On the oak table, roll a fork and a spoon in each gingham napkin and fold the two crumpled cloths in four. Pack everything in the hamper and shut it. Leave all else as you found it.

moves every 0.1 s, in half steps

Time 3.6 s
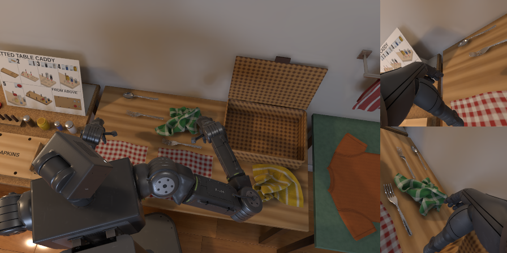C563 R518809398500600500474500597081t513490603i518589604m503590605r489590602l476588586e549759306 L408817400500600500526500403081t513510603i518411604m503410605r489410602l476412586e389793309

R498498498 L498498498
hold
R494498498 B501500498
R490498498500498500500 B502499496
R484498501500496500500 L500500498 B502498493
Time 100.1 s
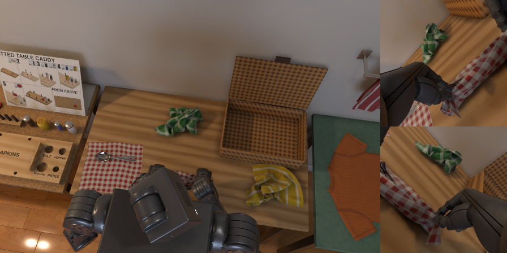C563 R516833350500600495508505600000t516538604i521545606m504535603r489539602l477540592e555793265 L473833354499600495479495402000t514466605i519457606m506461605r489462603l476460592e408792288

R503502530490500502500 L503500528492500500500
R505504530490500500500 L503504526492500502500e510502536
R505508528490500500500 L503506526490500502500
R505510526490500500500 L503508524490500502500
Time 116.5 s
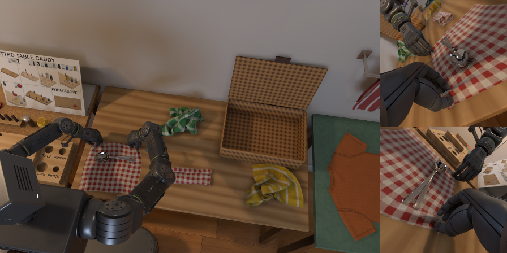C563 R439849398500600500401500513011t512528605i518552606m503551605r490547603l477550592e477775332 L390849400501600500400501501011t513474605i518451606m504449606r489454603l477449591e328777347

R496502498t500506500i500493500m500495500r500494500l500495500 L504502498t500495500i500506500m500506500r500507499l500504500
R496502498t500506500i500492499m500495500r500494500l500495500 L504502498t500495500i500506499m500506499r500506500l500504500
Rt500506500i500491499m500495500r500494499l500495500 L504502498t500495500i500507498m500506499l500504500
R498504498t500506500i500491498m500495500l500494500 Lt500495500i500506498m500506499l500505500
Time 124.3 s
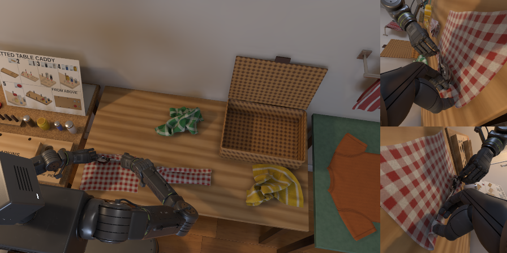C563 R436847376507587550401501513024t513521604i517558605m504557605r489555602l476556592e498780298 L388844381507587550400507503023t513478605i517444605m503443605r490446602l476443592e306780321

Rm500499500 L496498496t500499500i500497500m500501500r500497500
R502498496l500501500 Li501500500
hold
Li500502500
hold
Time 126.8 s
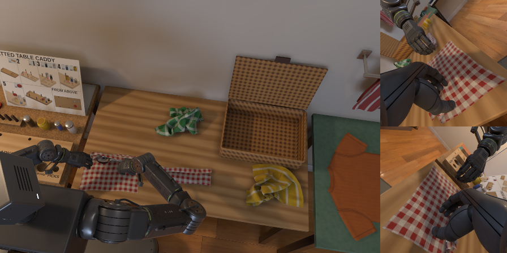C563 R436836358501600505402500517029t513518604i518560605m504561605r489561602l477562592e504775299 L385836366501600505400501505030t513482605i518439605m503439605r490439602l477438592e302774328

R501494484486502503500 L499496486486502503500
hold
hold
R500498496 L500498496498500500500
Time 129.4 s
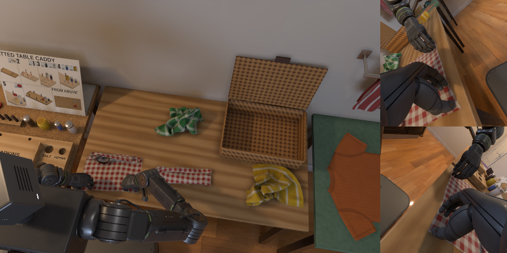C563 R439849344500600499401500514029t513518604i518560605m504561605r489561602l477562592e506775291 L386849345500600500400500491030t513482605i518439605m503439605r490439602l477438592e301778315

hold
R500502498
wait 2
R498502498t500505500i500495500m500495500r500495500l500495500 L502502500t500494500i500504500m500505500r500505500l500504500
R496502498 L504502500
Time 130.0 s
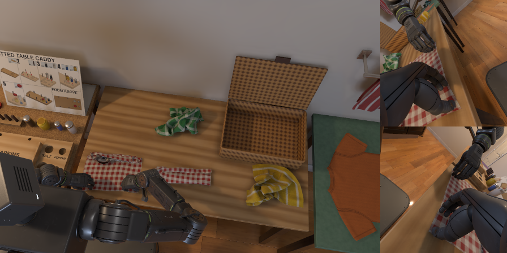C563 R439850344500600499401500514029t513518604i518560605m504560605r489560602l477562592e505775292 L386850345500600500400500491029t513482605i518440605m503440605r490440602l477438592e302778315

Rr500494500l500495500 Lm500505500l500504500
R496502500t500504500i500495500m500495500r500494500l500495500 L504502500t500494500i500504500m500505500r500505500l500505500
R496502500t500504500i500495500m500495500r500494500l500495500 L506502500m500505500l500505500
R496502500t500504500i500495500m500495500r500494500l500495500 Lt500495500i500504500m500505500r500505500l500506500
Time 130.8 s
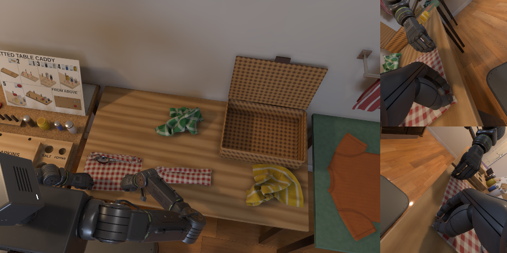C563 R437849344499600499401499514008t513528604i518549606m504547605r489546603l477549592e505776292 L388850346500600500400500491007t513471604i518449605m503452605r490452602l476452592e303779315

R496502498t500505500i500493499m500495500r500494500l500495500 L506502498m500505500r500505500l500506500
R496502500t500505500i500493499m500495500r500494499l500495500 L504502498t500496500i500505500m500505500r500505500l501506500
Rt500505500m500495500l500495500 Lt500494500i500507499m500506500r500505500l501505499
Rt500506500i499494499m500494500l500496500 Lt500493500i500507499m500506500r500505500
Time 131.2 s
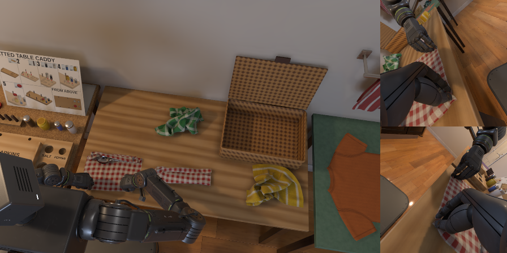C563 R437849344500600499401500514000t513531605i518543606m504543606r489539602l477543592e504776292 L389849346500600500400500491000t512467605i518454606m503457606r490458602l477459592e304780315

Rt500507499l500497500 Lt500492499i500507498
Rt501514495i499492497m500496498 Lt501494499i500504499m500503499
Rt503526489i498486494m501492496 Lt502481494i499509497m501506497
Rt504535482i497482491m501490494 Lt503470488i498515494m502509495
Ri497482491 Lt505463482i497519491m502511494
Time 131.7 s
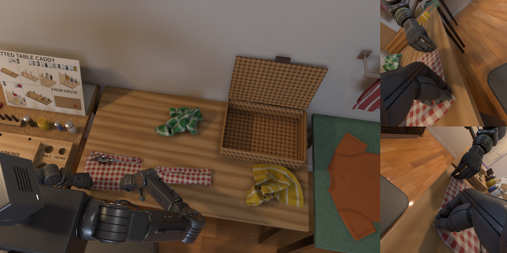C563 R437849344500600500401500514000t513533605i519541605m504541606r489538602l477540592e504776292 L389849346500600500400500491000t512466606i518457606m504459606r490462602l477460591e304780315

hold
hold
R500496500 L498498500
R500490500t504532483 L498490502
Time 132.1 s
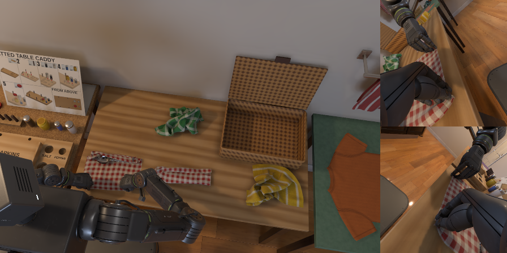C563 R437849344500600499401500514000t512534605i518542605m504541606r489538602l477540592e504776292 L389849346500600500400500491000t512465606i519457606m502460606r490462602l477460591e304780315

R500480502 L498480504
R500472504 L498472504
R500466506504500500500 L498468504504500500500
R498466508508500498500 L498466506508502498500
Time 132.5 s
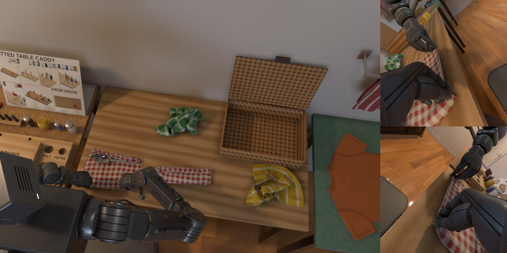C563 R437846345500600500401500514000t512534605i518542605m504541606r489538602l477540592e505775292 L389846347500600500400500491000t512465606i519457606m502460606r490462602l477460591e302779315

R498466508512500497500 L498466508512504497500
R496468510514500497500 L498468510514506497500
R498468510516500499500 L498468510514506499500
R498468510516500499500 L498468510516506499500
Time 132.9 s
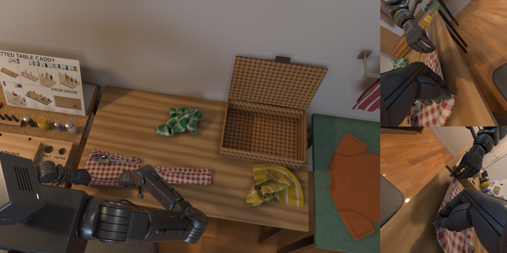C563 R436841347501600507401500514000t512534605i518542605m504541606r489538602l477540592e507774292 L389841348501600507400502493000t512465606i519457606m502460606r490462602l477460591e300777316

R498470510514500499500 L498470510516506499500
R498472510514500497500 L498472508514506497500
R498478508512500497500 L498478508512504497500
R498482506 L498482506508504500500
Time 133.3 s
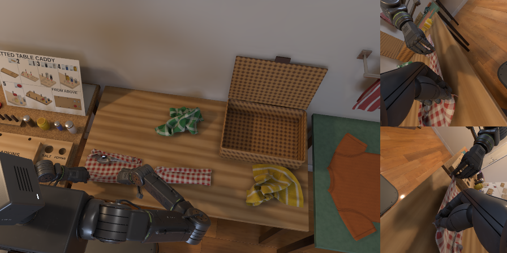C563 R436836349502599514401500514000t512534605i518542605m504541606r489538602l477540592e508772291 L389836350503599515400503496000t512465606i519457606m502460606r490462602l477460591e299776316

R500488502506500500500 L500488502506502500500
R500494500
hold
hold
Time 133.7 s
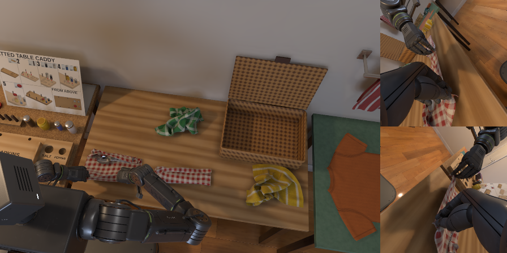C563 R436835350502599517401499514000t512534605i518542605m504541606r489538602l477540592e509772290 L389835351503598517400503497000t512465606i519457606m502460606r490462602l477460591e298775316

hold
R500492506 L500492506
R501486512498500500500 L501486514498502500500
R503478524 L501476524
R503472530496500500500 L503470530498504500500
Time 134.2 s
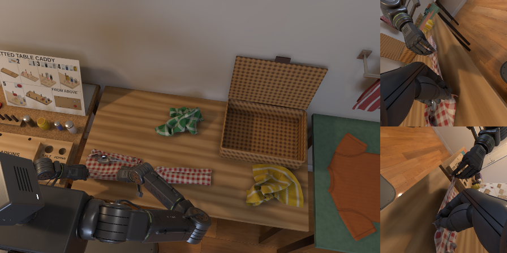C563 R436833351502599516401499514000t512534605i518542605m504541606r489538602l477540592e509772292 L389833353503599516400503498000t512465606i519457606m502460606r490462602l477460591e298775317

R504468536 L504464536498504502500
R504466536496500500500 L504464538496504502500
R504468538 L504466538
R504470540496500500500 L506468540496502500500
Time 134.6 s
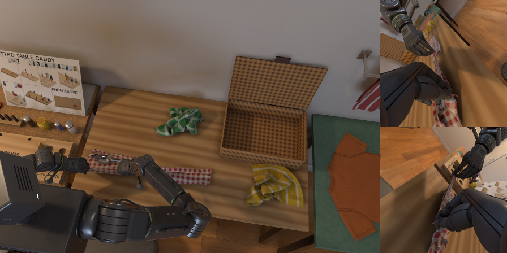C563 R437828357502599514401500514000t512534605i518542605m504541606r489538602l477540592e509771296 L389828359502599515400502500000t512465606i519457606m502460606r490462602l477460591e299774323

R504474542494500500500 L506470542494504500500
R506478544490500500500 L506472546492504500500
R506480546488500503500 L506476548490504502500
R506482548488500503500 L506480550488504503500
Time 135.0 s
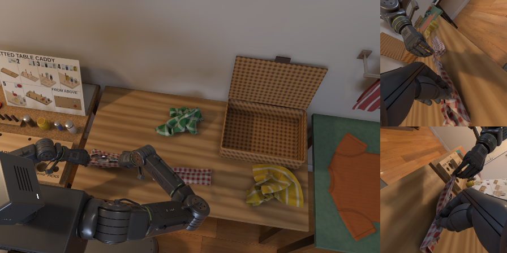C563 R438825364501600510401500514000t512534605i518542605m504541606r489538602l477540592e507771302 L391823366502599511400502502000t512465606i519457606m502460606r490462602l477460591e302773329

R508486548488500503500 L506484550488502503500
R506488548488500503500 L506486552488502501500
R508492548488500501500 L506490552488502501500
R506496550490500500500 L506494552488502503500
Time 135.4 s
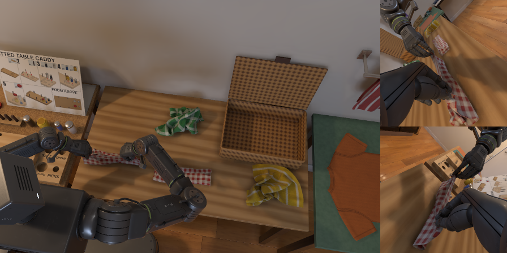C563 R439823372500600503401500514000t512534605i518542605m504541606r489538602l477540592e504771309 L392821374501600504400501503000t512465606i519457606m502460606r490462602l477460591e306772336

R506502548 L506500552492502502500
R506506546 L506506550
R506510546 L506510548
R506514544 L506514548
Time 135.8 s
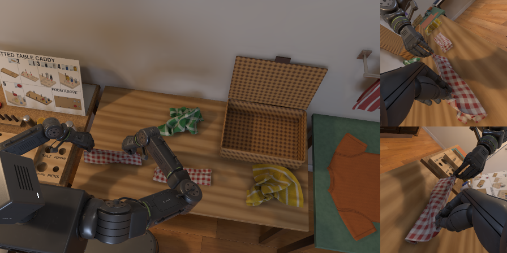C563 R440824380500600500401500514000t512534605i518542605m504541606r489538602l477540592e500771315 L393822382500600500400500504000t512465606i519457606m502460606r490462602l477460591e311772341

R506518544 L504518546
R506520542 L504520546
R506522542498500500500 L506524544500500500500
R506526540496502500500 L506526542498500500500
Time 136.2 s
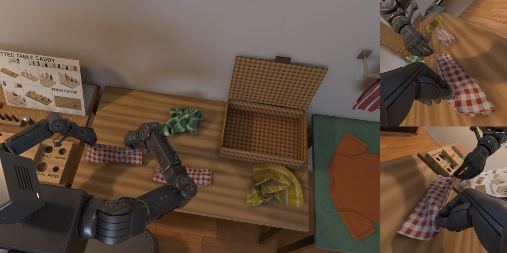C563 R441827387500600499401500514000t512534605i518542605m504541606r489538602l477540592e496772320 L394825390500600499400500504000t512465606i519457606m502460606r490462602l477460591e316773345

R506530538492500500500 L506530540494502500500
R506532536490500500500 L506532538490502500500
R506534534488500501500 L506534538488502503500
R505536532488500501500 L504538536486502503500
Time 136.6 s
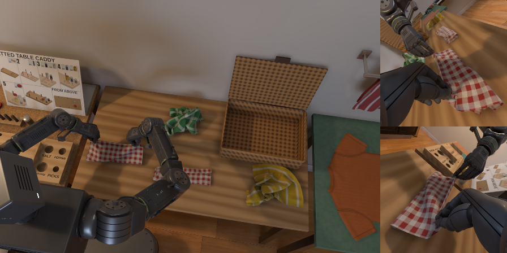C563 R442832393499600494401500514000t512534605i518542605m504541606r489538602l477540592e489772327 L395831397500600495400500505000t512465606i519457606m502460606r490462602l477460591e323773348

R503538530488500503500 L503540532486502503500
R503540526488500503500 L503542530486502503500
R503540524 L503542524
R503542518 L503544520
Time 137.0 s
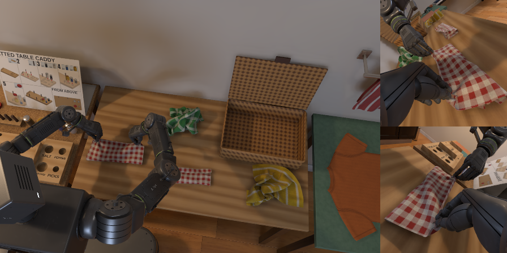C563 R443839398497599487401499514000t512534605i518542605m504541606r489538602l477540592e480771334 L395837402499599487400499506000t512464606i519457606m502460606r490462602l477460591e333773353

R501540512498500498500 L503542514
R500538508 L502540510
R500532506 L502534506
R500526504 L500528504
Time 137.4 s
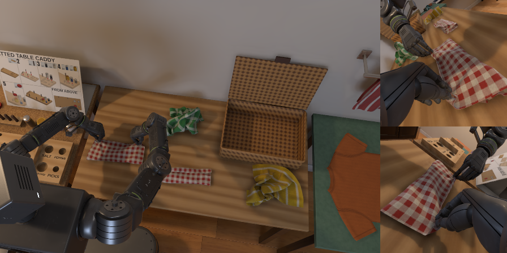C563 R443845400498599486401500514000t512534605i518542605m504541606r489538602l477540592e472769340 L396844404498599486400499506000t512464606i519457606m502460606r490462602l477460591e340773354

L500518502
hold
R500500496
hold
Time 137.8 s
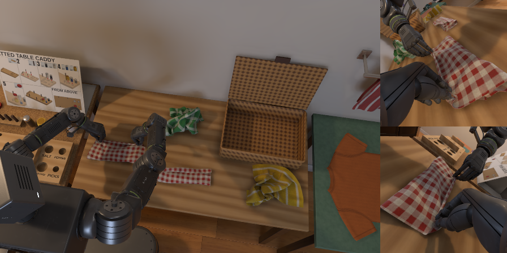C563 R443848401498599486401500514000t512534605i518542605m504541606r489538602l477540592e468768342 L396847404498599486400499506000t512464606i519457606m502460606r490462602l477460591e342773355

hold
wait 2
R500496494
R500494492
hold
